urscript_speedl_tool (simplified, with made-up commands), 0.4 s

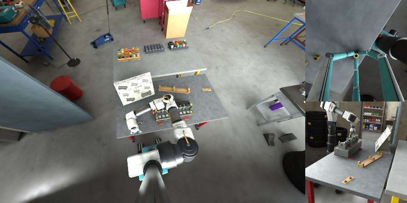R -171 1125 220, 0 100 0, 14 0 -99, 15, tips 0 -13 200, 12 7 200, -12 7 200. Base. Camera 1137, 0 89 46, 100 0 0

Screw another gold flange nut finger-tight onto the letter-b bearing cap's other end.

speedl(in_tool([0.061, -0.018, -0.085, 0.00, -0.01, -0.49]), a=5)
rq_move(255)
set_thumb([0.000, 0.028, -0.015])
set_index([-0.036, -0.022, -0.019])
set_middle([0.040, -0.022, -0.019])
set_base([0.000, 0.000, 0.000])
